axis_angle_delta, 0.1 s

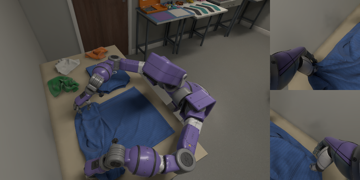R 656 -171 895, 6 0 -100, 100 0 6, 33, tips 15 23 125, 21 71 125, 4 71 125, -13 71 121. L 712 191 875, 6 -2 -100, -94 34 -7, 0, tips 17 -47 121, 24 -58 126, 5 -54 124, -13 -49 121. Base. Camera 664 480 1697, -34 -60 -73, -88 48 2

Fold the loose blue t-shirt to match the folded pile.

right position: 0.7 0.8 -0.5; gripper: 3.3; thumb: 0.0 0.0 0.0; index: 0.0 0.1 0.0; middle: 0.0 0.0 0.0; ring: 0.0 0.0 0.0
left position: 0.0 0.0 0.0; thumb: 0.3 -2.9 -1.7; index: -0.5 2.5 -1.2; middle: 0.0 0.9 -0.5; ring: 0.0 0.0 0.0
